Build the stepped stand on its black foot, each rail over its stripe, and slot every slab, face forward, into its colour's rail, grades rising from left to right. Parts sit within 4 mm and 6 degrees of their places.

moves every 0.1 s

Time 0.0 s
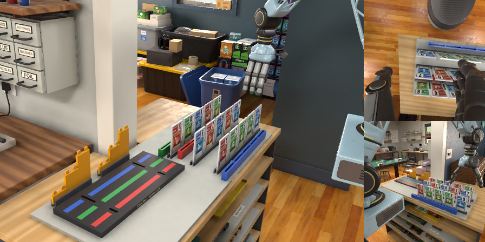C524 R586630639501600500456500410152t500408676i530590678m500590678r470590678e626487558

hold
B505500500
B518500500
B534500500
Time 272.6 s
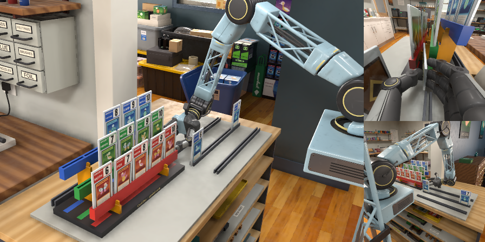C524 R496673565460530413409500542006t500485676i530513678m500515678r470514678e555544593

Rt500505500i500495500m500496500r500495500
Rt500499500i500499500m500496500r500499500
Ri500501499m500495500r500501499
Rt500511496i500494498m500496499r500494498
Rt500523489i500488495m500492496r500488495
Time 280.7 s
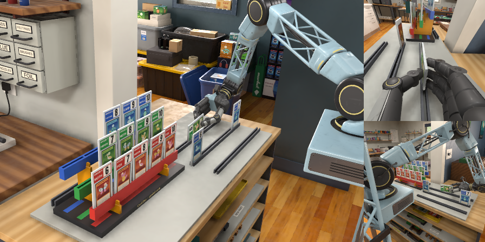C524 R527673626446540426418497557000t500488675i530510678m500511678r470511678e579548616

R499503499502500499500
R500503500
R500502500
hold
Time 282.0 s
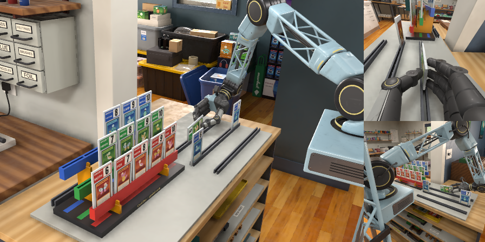C524 R527674626447542426418497557004t500485676i530513679m500513678r470513678e578547616

Rt500493500i500507500m500506500r500506500
Rt500493500i500506499
Rt500496500m500503500r500503500
Ri500501500
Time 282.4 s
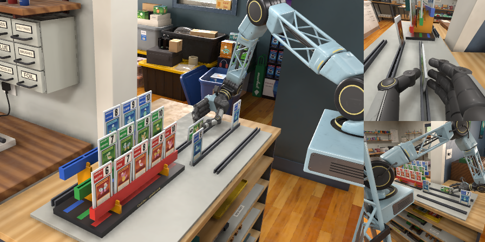C524 R527674626447542426418497557016t500479676i530519678m500518678r470519678e578547616

hold
hold
R500499499502500499500
R497494494508500495500t500496500i500504500m500504500r500504500
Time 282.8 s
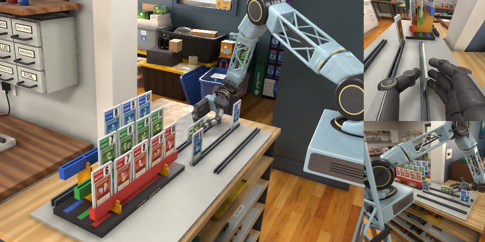C524 R527674626447544427418496557016t500479676i530519678m500519678r470519678e578547615

R495489489515500491500t500493500i500507500m500507500r500507500
R494488487521499487500e481450448
R495490489525499484500e482448441
R494492490526499484500e486452440
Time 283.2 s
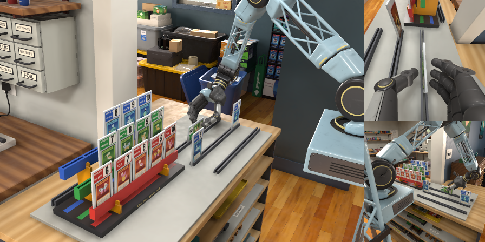C524 R525671622459573445417496556029t500473676i530525678m500525678r470525678e571528597

R495493490525499485500
R496496491524499485500e490466445
R495497490524499485500e496469449
R495497489526499485500e497473450
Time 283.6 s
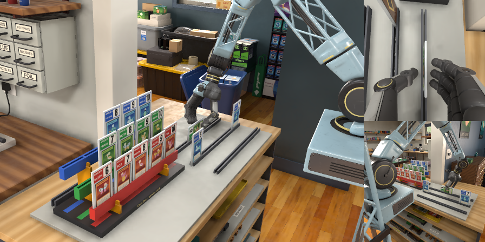C524 R523670619478594473415495553029t500472676i530525678m500525678r470526678e568513575

R495498490525499486500e494479451
R495499491521499488500e489488456
R496501493518499490500e485496458
R496502493517500491500e482501457
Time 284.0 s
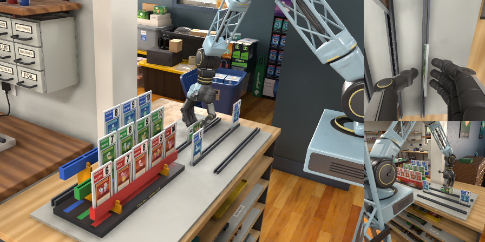C524 R522669616494600501414494550030t500472676i530525678m500525678r470526678e564507557

R496502493516500491500e479505454
R497503493516499491500e476509452
R497503494516499492500e475513450
R497504493516500492500e474518447
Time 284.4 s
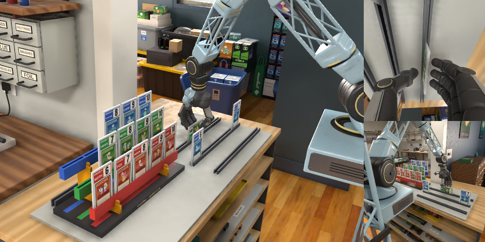C524 R520670614505597522413493549030t500472676i530525678m500525678r470526678e555510539

R497504493515500491500e473523444
R496506492516499491500e472529441
R495508491517499492500e473534439
R495508491514500493500e478533447
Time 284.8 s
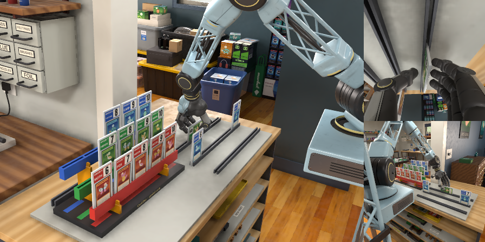C524 R519672611516589543412494546030t500472676i530525678m500525678r470526678e544520517

R497504495508500495500e487522468
Re495509487
R501500501501500500500
hold
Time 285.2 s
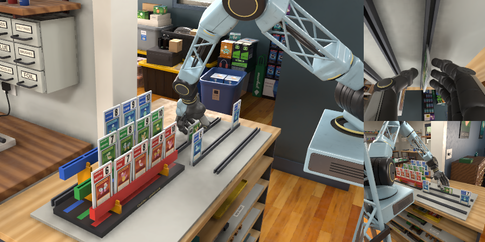C524 R518672610518586547412494546030t500472676i530525678m500525678r470526678e541526509

hold
hold
R500503503t500503500i500497500m500497500r500497500
R500505504t500505500i500495500m500495500r500495500
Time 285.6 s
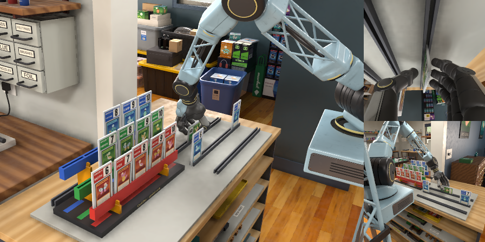C524 R518673611518586547412494546027t500474676i530524678m500524678r470524678e540526509

R500506505501501501500i500495500m500495500r500495500
R500504504t500505500i500495500m500495500r500495500
R500502502t500507498i500496499m500496499r500496499
Rt500501500i500499500m500499500r500499500
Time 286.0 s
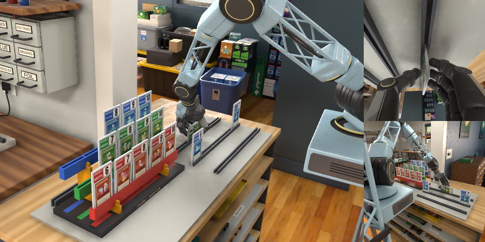C524 R518675612518586548412493547015t500480675i530519678m500518678r470519678e539528510

Rt500503499i500498499m500498499r500498499
Rt500510496i500494498m500494498r500494498
Rt500501500i500498500m500498500r500498500
Rt500501502i500497501m500497501r500497501
Rt500499502i500498501r500498501
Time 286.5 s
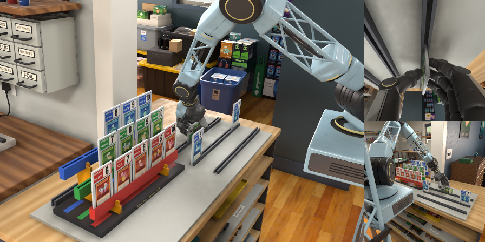C524 R518675612518586547412493547009t500483674i530516678m500516677r470516678e539528510

Rt500502502i500496501m500496501r500496501
Rt500504500i500495500m500495500r500495500
Rt500504500i500495500m500495500r500495500
Rt500501500i500494500m500494500r500494500
